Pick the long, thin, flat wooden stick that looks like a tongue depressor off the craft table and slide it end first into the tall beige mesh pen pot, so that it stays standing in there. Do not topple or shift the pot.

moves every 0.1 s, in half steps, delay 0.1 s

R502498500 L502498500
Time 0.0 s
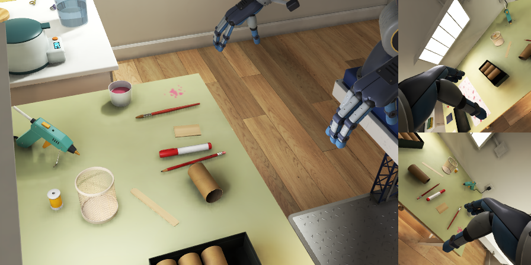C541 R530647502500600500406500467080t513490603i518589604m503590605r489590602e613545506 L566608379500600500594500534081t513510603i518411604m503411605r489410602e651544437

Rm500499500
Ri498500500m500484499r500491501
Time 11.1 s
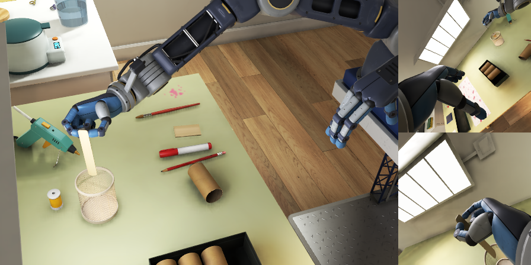C541 R452644410499515401400500501007t514525591i515551592m505538554r492535549e545607490 L566608379500600500594500534081t513510603i518411604m503411605r489410602e651544437

R501532492496500500500
R501548492494498499500
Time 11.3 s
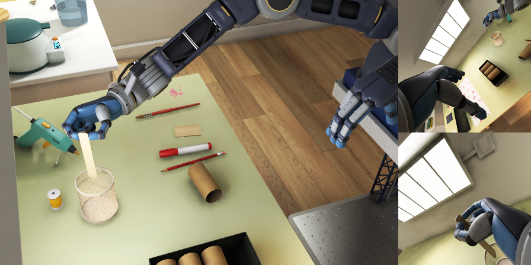C541 R452647409499514401400500501007t514525591i515551592m505538554r492535549e544608490 L566608379500600500594500534081t513510603i518411604m503411605r489410602e651544437

R501556492494498499500
R501562494496500500500
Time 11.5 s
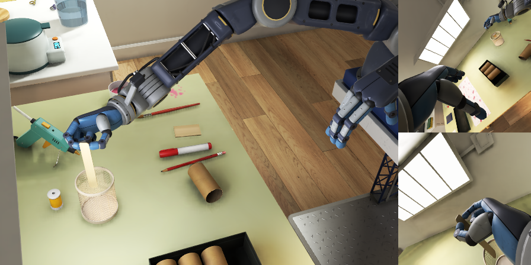C541 R452653408500512401400500501007t514525591i515551592m505538554r492535549e543613489 L566608379500600500594500534081t513510603i518411604m503411605r489410602e651544437

R503564494
R502558496498500500500
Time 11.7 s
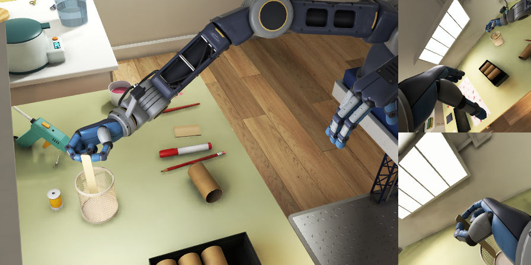C541 R451660407499510401400501501007t514525591i515551592m505538554r492535549e542619488 L566608379500600500594500534081t513510603i518411604m503411605r489410602e651544437

R502548498
R502536500
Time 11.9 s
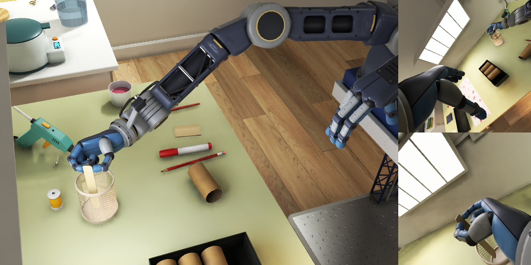C541 R452666407500510400400501500007t514525591i515551592m505538554r492535549e542625487 L566608379500600500594500534081t513510603i518411604m503411605r489410602e651544437

R502526500
R502516500
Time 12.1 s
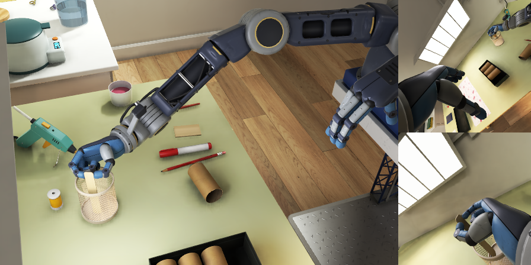C541 R452670407500510400400501500007t514525591i515551592m505538554r492535549e541628486 L566608379500600500594500534081t513510603i518411604m503411605r489410602e651544437

R502506500
hold
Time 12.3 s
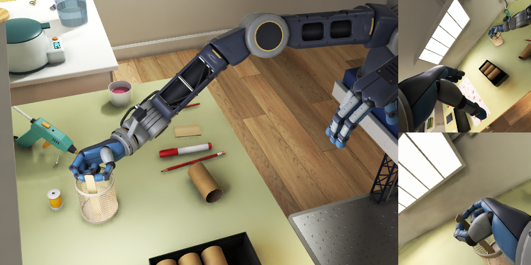C541 R451671407500510400400500500007t515525591i515551592m505538554r492535549e541630486 L566608379500600500594500534081t513510603i518411604m503411605r489410602e651544437

hold
hold
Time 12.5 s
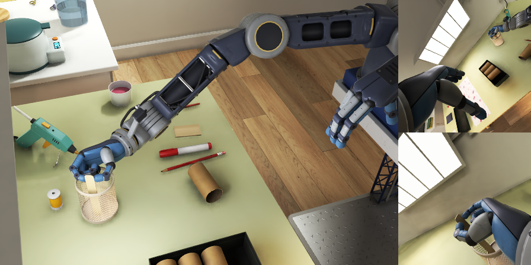C541 R452672407500510400400501500007t515525591i515551592m505538554r492535549e541631486 L566608379500600500594500534081t513510603i518411604m503411605r489410602e651544437

hold
R502498502t501503499i501496498r500501499
R502498504t500501500i500499500r500501500
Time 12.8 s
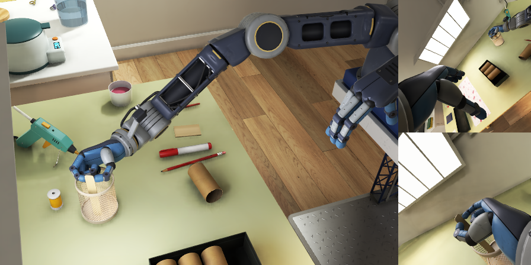C541 R452672407500510400400501501007t515525591i515551592m505538554r492535549e541631486 L566608379500600500594500534081t513510603i518411604m503411605r489410602e651544437

R501498506t500499500i500501500r500499500
Rt499497500i499504500r500499501
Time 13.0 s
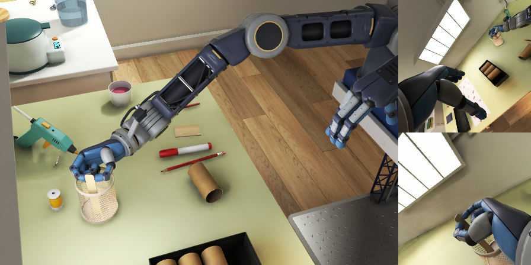C541 R452672407500510400400501501007t515524591i515551592m505538554r492536548e541631486 L566608379500600500594500534081t513510603i518411604m503411605r489410602e651544437

R502496504t499494501i499506500
R503494506t498486502i498517500m500499504r500500503
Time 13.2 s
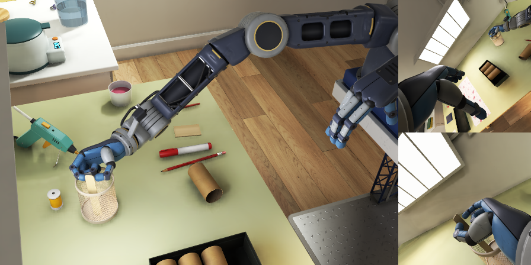C541 R452672408500510400400501501009t515523591i515553592m505538554r492534549e541630486 L566608379500600500594500534081t513510603i518411604m503411605r489410602e651544437

R503486516t498487502i498518502m500500505r500499504
R501474530t499489501m500500505r500499505
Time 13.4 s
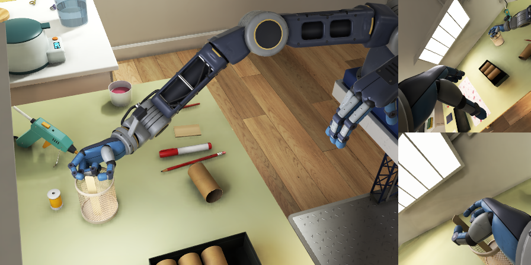C541 R452671409500510400400501500021t514515592i514561592m505537556r492534550e541630487 L566608379500600500594500534081t513510603i518411604m503411605r489410602e651544437

R502460544t499494500m500500504
R503448553m500499503
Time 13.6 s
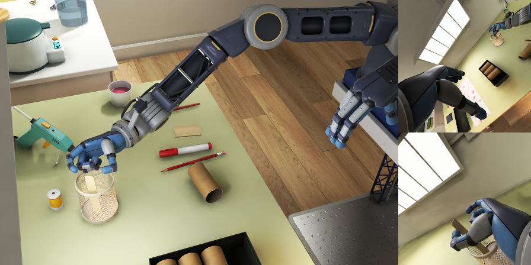C541 R451668413499510400400501501032t513509593i513571594m505537559r492533553e541627489 L566608379500600500594500534081t513510603i518411604m503411605r489410602e651544437

R503440555r500500501
R503440553
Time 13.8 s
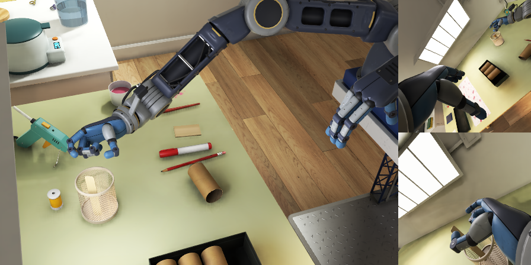C541 R452662418499510400400501501034t513507593i513572594m505537561r492533554e541620493 L566608379500600500594500534081t513510603i518411604m503411605r489410602e651544437

R502448542m500500501r500500501
R501460530
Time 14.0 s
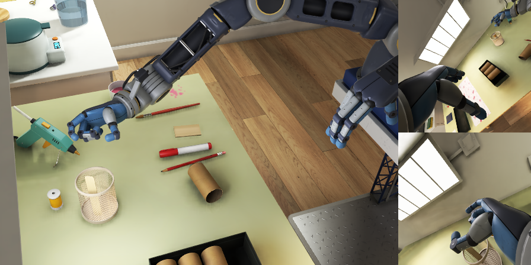C541 R452656424499510400400501501034t512507593i513572594m505536562r492533555e542614498 L566608379500600500594500534081t513510603i518411604m503411605r489410602e651544437

R503478516
hold
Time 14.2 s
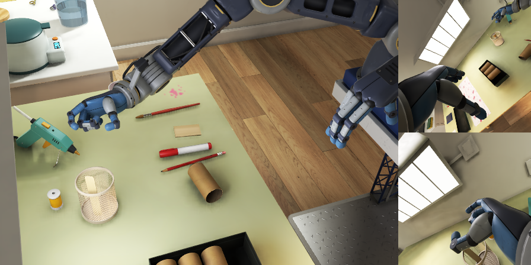C541 R452652427499510400400501501034t512507593i513572594m505536562r492533555e543610500 L566608379500600500594500534081t513510603i518411604m503411605r489410602e651544437

hold
hold
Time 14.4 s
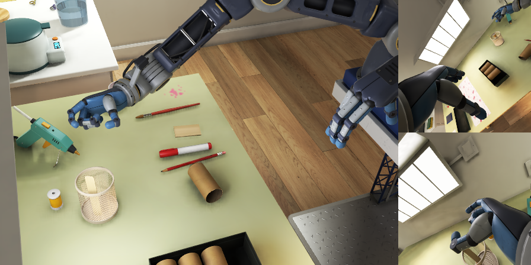C541 R452652427500510400400501501034t512507593i513572594m505536562r492533555e543610500 L566608379500600500594500534081t513510603i518411604m503411605r489410602e651544437

hold
hold
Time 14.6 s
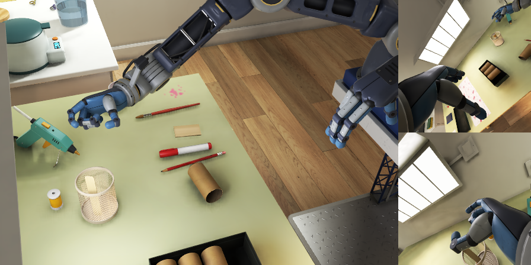C541 R452652427500510400400501501034t512507593i513572594m505536562r492533555e543610500 L566608379500600500594500534081t513510603i518411604m503411605r489410602e651544437

hold
hold
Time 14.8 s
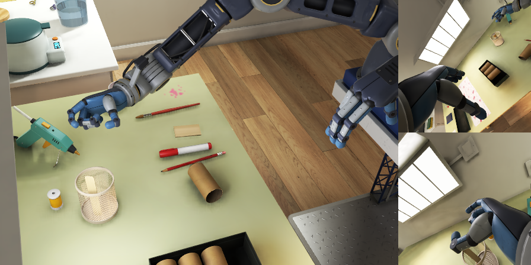C541 R452652427500510400400501501034t512507593i513572594m505536562r492533555e543610500 L566608379500600500594500534081t513510603i518411604m503411605r489410602e651544437

hold
hold
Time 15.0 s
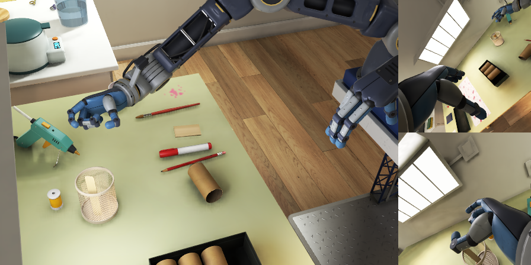C541 R452652427500510400400501501034t512507593i513572594m505536562r492533555e543610500 L566608379500600500594500534081t513510603i518411604m503411605r489410602e651544437

done
